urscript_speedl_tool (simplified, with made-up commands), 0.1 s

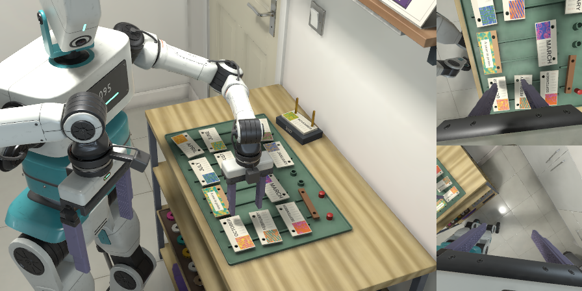R -197 744 693, 0 100 0, -41 0 -91, 128. L 80 1088 1130, 0 100 1, 94 0 35, 68. Base. Camera 1149, 0 61 79, 100 0 0

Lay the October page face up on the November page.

right: speedl(in_tool([0.000, 0.000, 0.000, 0.00, 0.00, 0.00]), a=5)
right: rq_move(0)
left: speedl(in_tool([-0.122, -0.125, 0.052, 0.00, 0.00, 0.00]), a=5)
left: rq_move(119)
set_base([0.000, 0.000, 0.00])
